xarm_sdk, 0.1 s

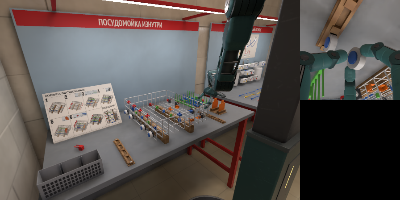R 404 -255 76, 15 34 -93, -6 94 33, 27, tips 0 -13 147, 23 13 152, -21 12 152. Base. Camera -265 596 505, 81 -47 -34, -51 -86 -4
arm.set_servo_cartesian([403.8, -255.1, 76.4, 160.4, 9.1, -179.8])
arm.set_gripper_position(153)
arm.move_thumb(0.0, -13.3, 147.2)
arm.move_index(23.1, 13.4, 152.2)
arm.move_middle(-21.5, 12.4, 151.8)
base.move(0.0, 0.0, 0.0)

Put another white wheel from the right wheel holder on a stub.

arm.set_servo_cartesian([438.4, -218.1, 90.4, 160.2, 10.6, -179.4])
arm.set_gripper_position(66)
arm.move_index(6.2, 3.9, 144.7)
arm.move_middle(-5.5, 3.0, 144.8)
